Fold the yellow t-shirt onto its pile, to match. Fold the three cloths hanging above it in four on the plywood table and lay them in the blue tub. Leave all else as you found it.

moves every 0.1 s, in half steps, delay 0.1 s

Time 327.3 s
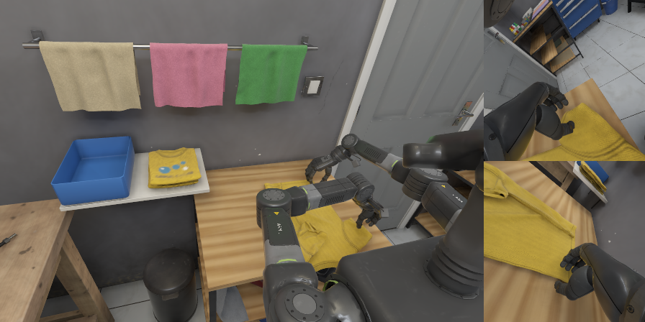C536 R595677462497600500400497496031t515524624i521569625m504570625r488570621l473572609e650620396 L625675403498600499406498465035t515478624i521428626m504428625r488427622l472425609e530626368

hold
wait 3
R499496496
hold
hold
hold
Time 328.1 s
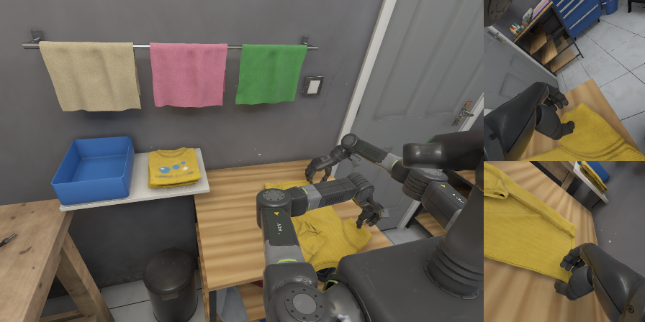C536 R595676462498600500400498496031t515524624i521569625m504570625r488570621l473572609e650619396 L625676403498600499406498465035t515478624i521428626m504428625r488427622l472425609e530627368

L501498496
L505498495
R499498496 L512500492
R501500496 L514504492
R500504498500500502500 L514506492
R498506498 L509508494
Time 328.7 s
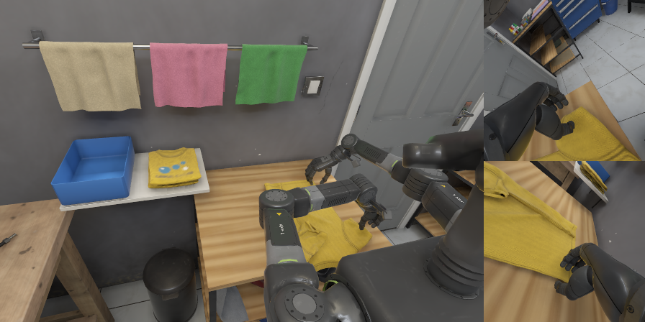C536 R595677462498600500400498496031t515524624i521569625m504570625r488570621l473572609e650620396 L628677402498600499406498465035t515478624i521428626m504428625r488427622l472425609e533627368

R497510495 L507512495
R499510496 L503514496
R500510498 L501512496500502498500
R500506498 L498508498
L496504497502500498500
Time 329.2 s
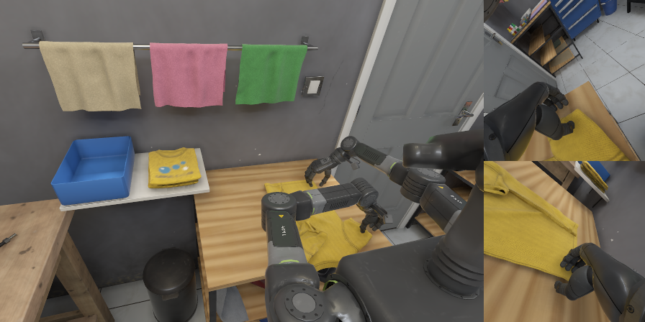C536 R595680462497600500400497496031t515524624i521569625m504570625r488570621l473572609e649621396 L630680401499600499406499466035t515478624i521428626m504428625r488427622l472425609e534629367

hold
L498498498
R498498498
Lt500501501
hold
hold
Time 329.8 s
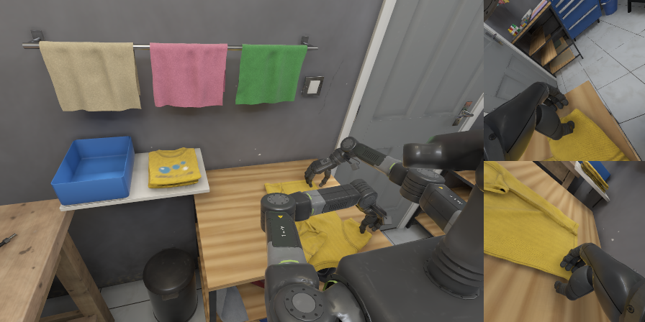C536 R595680462497600500400497496031t515524624i521569625m504570625r488570621l473572609e649622396 L629680401499600500406499465035t515478625i521428626m504428625r488427622l472425609e533629367

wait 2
R499498496 L498500498t500501500
R499500496
L498502498
R498500498 Lt500502500
R498500498
hold
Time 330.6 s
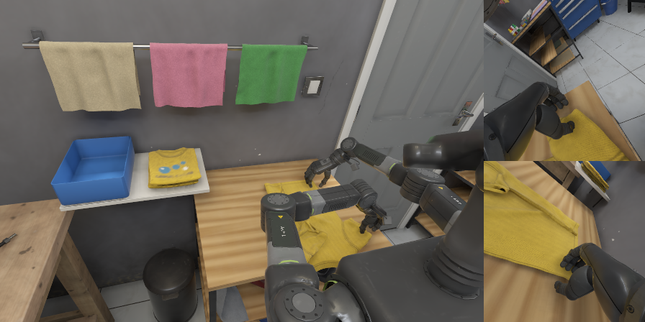C536 R595681462497600500400497496030t515524624i521569625m504570625r488570621l473572609e649622396 L629680401499600500406499465036t515478625i521428626m504428625r488427622l472425609e533629367

Lt500502500
hold
Rt500504500i500497500m500496500r500496500l500496500 Lt500496500i500505500m500505500r500504500l500505500
Ri500496500m500495500l500495500 Li500506500r500505500
Rt500504500r500495500l500495500 Lt500495500i500506500m500505500r500505500l500505500
Rt500504500i500496500m500495500r500495500l500495500 Lt500495500i500506500m500505500r500505500l500505500
Ri500496500m500495500r500495500l500495500 Lt500495500i500506500m500505500r500505500l500505500
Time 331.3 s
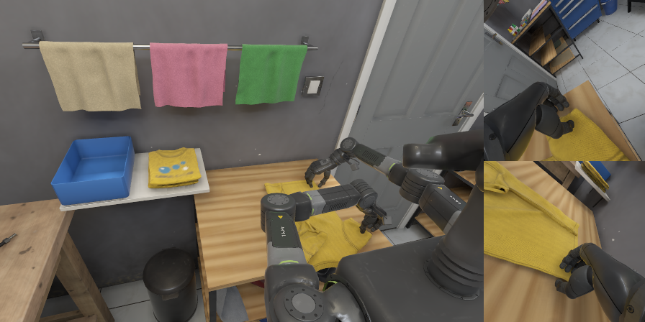C536 R595681462497600500400497496023t515527624i521566625m504565625r488566621l473567609e648622396 L629680401499600500406499465027t515476624i521434626m504433625r488432622l472431609e533629367

Rt500504500i500496500m500495500r500495500l500495500 Lt500495500i500506500m500505500r500505500l501505500
Rt500504500i500496500m500495500r500495500l500495500 Lt500495500i500506500m500505500r500505500l501506500
Ri500496500m500495500r500495500l500495500 Lt500494500i500506500m500505500r500505500l500505500
R500500498t500504500i500496500m500495500r500495500l500495500 Lt501494500i500507500m500505500r500505500l500505500
Rt499504500i500496500m500495500r500495500l500495500 Lt501494500i500507500m500506500r500505500l500505500
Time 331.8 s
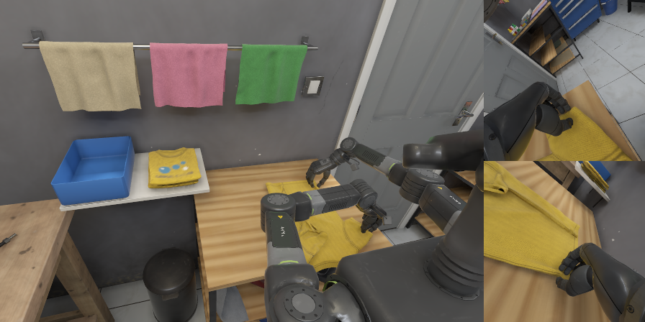C536 R595681462497600500400497495011t516532624i521559625m504558625r488558622l473559609e648622396 L629680401499600500406499465013t514470625i521443626m504441626r488440622l472439609e533629367

Rt499504500i500496500m500495500r500495500l500495500 Lt501493500i500507499m500506500r500505500l500505500
R501502496500500500500t500505500i500496500m500495500r500495500l500495500 L498500498t500493499i500508498m500506499r500505500l500505500
Rt500505500i500496500m500495500r500495500l500495500 Lt500492499m500506499r500505500l500505500
R500500498t500505500i500496500m500495500r500495500l500495500 Lt501492499m500506500r500505500l500506500
Rt500506500i500495500m500495500r500496500 Lt501497499i500501500m500503500r500506500
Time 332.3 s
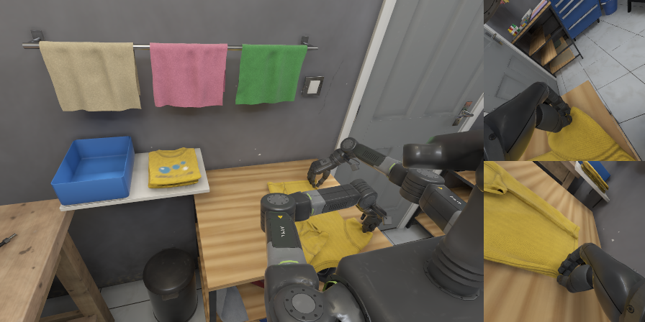C536 R595681462497600500400497495000t515538625i521554625m504551625r488550622l472551609e649622396 L629680401499600500406499465000t514465625i521451625m504450625r488448622l472447609e533629367

R500502498t500507500i500495500 Lt502487496i499507498m500502499
Rt500508499i500494498m500499499 L500502500t503475490i498513494m500505496
Rt501513496i500494498m500496498 Lt505466485i498518492m501508495
R500502498t502524490i499490496m500492496 Lt505468485
R500500498t504534484i498486494m501489495
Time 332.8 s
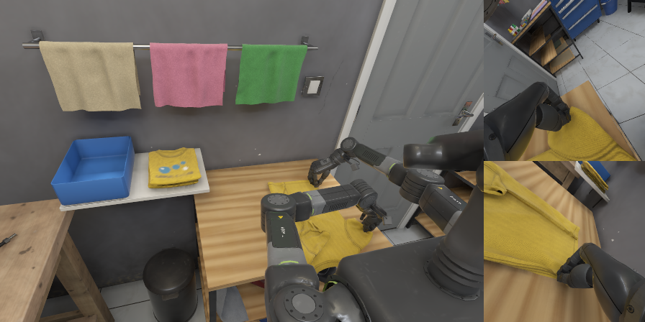C536 R595681462497600500400497495000t514540626i521547625m503550626r488547622l472549609e648622396 L629680401499600500406499465000t514459624i520455624m505450625r488453622l472451609e534630367

Rt504534484
Rm502489495 Li499514493
hold
R499502496500500500500
R499502496
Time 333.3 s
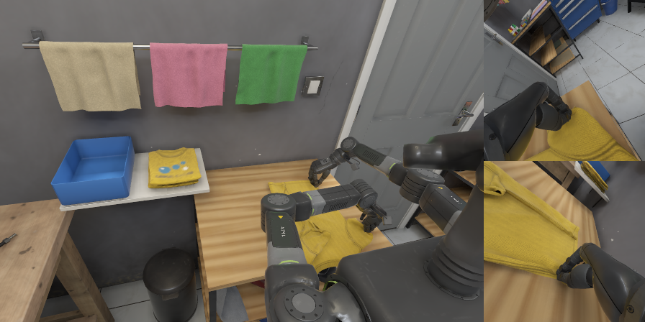C536 R595680462497600500400497496000t516541625i523547625m508550627r488547622l472549609e649622396 L629680401499600500406499465000t514459624i521454624m505450625r488453622l472451609e534630367

L498502498
R499500496
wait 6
L498500498
hold
hold
R499498496 L496494497
R497494495 L494486497
R495488495 L491474496
R493482495 L489466496498500498500
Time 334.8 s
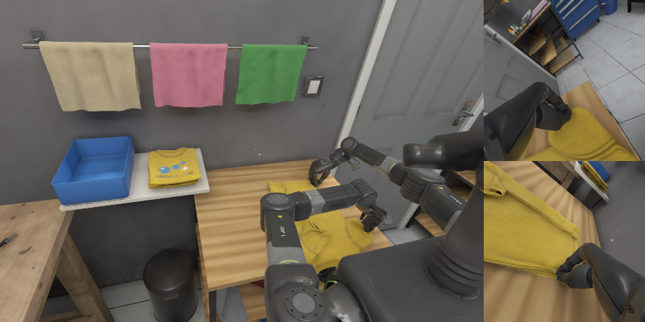C536 R595680462497600500400497496000t516541625i523547625m508550627r488547622l472549609e649622396 L629679401499600500406499465000t514459624i521454624m505450626r488453622l472451609e532628368

R493478495 L487464494
R493478495 L485466493
R491482494 L483466493
R489484494502500500500 L481468492
R489484494 L477470494e477470506
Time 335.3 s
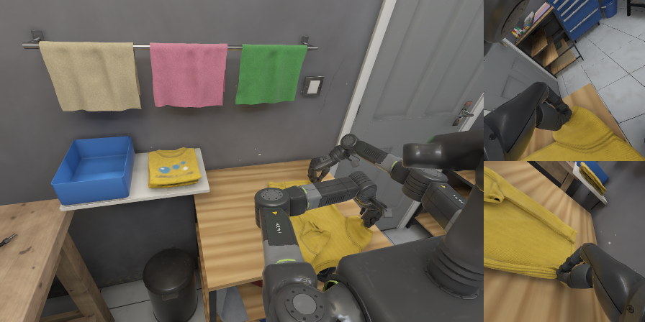C536 R593676461497600500400497495000t516541625i523547625m508550627r488547622l472549609e650620396 L626671400500600499406500465000t513459624i521454624m505450626r488453622l472451609e529626368

R489482494504500501500 L477472492e476458508
R491486494504500501500 L481476492e481468505
R493490495504500501500 L485484493
L493490495
L496496497
